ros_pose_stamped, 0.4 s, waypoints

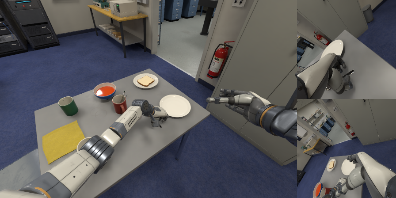R 468 -155 340, 49 80 -34, 75 -59 -30, 96, tips 15 -12 123, 21 106 124, 4 106 125, -13 107 122, -28 104 102. L 565 26 13, 2 0 -100, -65 76 -1, 13, tips 17 -27 106, 18 -67 108, 6 -43 74, -10 -40 66, -21 -39 60. Camera 121 14 626, 71 12 -69, 17 -99 0
right_pose: {position: {x: 0.4677, y: -0.1551, z: 0.3404}, orientation: {x: -0.770, y: -0.281, z: -0.448, w: 0.356}}
right_gripper: {position: 0.0960}
right_thumb: {thumb_x: 0.0149, thumb_y: -0.0120, thumb_z: 0.1231}
right_index: {index_x: 0.0211, index_y: 0.1056, index_z: 0.1242}
right_middle: {middle_x: 0.0039, middle_y: 0.1063, middle_z: 0.1253}
right_ring: {ring_x: -0.0126, ring_y: 0.1067, ring_z: 0.1216}
right_little: {little_x: -0.0282, little_y: 0.1043, little_z: 0.1022}
left_pose: {position: {x: 0.5652, y: 0.0258, z: 0.0131}, orientation: {x: -0.347, y: 0.938, z: -0.004, w: 0.009}}
left_gripper: {position: 0.0130}
left_thumb: {thumb_x: 0.0175, thumb_y: -0.0270, thumb_z: 0.1062}
left_index: {index_x: 0.0175, index_y: -0.0668, index_z: 0.1079}
left_middle: {middle_x: 0.0060, middle_y: -0.0434, middle_z: 0.0741}
left_ring: {ring_x: -0.0096, ring_y: -0.0404, ring_z: 0.0660}
left_little: {little_x: -0.0210, little_y: -0.0389, little_z: 0.0596}

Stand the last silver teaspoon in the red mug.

right_pose: {position: {x: 0.4677, y: -0.1550, z: 0.3403}, orientation: {x: -0.770, y: -0.281, z: -0.448, w: 0.356}}
left_pose: {position: {x: 0.5637, y: 0.0246, z: -0.0098}, orientation: {x: -0.340, y: 0.940, z: -0.004, w: 0.008}}
left_gripper: {position: 0.0126}
left_thumb: {thumb_x: 0.0174, thumb_y: -0.0270, thumb_z: 0.1062}
left_index: {index_x: 0.0180, index_y: -0.0658, index_z: 0.1076}
left_middle: {middle_x: 0.0060, middle_y: -0.0437, middle_z: 0.0743}
left_little: {little_x: -0.0208, little_y: -0.0388, little_z: 0.0597}
